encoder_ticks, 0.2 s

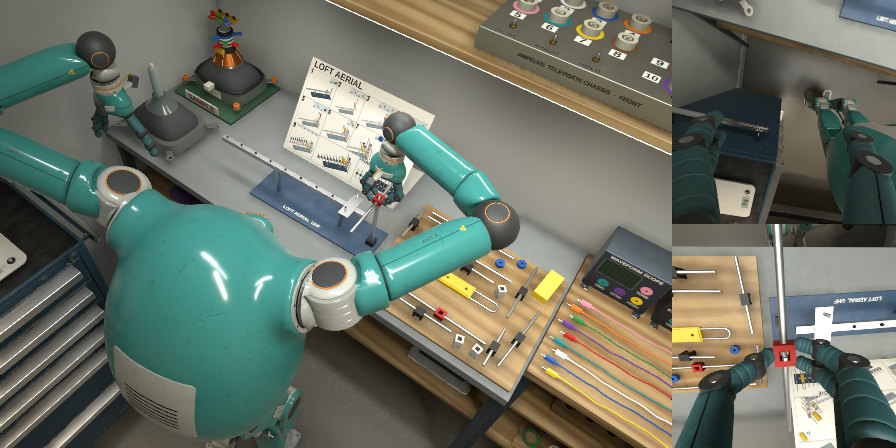R joints 99 69 -73 110 102 -86 -18, 444 -180 209, 1 6 -100, 15 99 6, 19, tips 0 -17 145, 12 19 146, -12 19 146. L joints 94 130 -51 135 -50 100 -55, 215 377 333, 0 0 -100, 0 -100 0, 126, tips 0 75 145, 12 -74 147, -12 -74 147. Torso joints 465. Base. Camera -404 -403 1186, 58 23 -78, 43 -90 6
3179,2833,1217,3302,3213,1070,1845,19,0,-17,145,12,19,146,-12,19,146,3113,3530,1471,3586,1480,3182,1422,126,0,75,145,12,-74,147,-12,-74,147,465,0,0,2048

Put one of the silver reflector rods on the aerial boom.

3178,2832,1216,3301,3213,1070,1844,5,0,-6,141,12,9,143,-12,9,143,3113,3530,1472,3586,1480,3182,1422,126,0,75,145,12,-74,147,-12,-74,147,465,0,0,2048
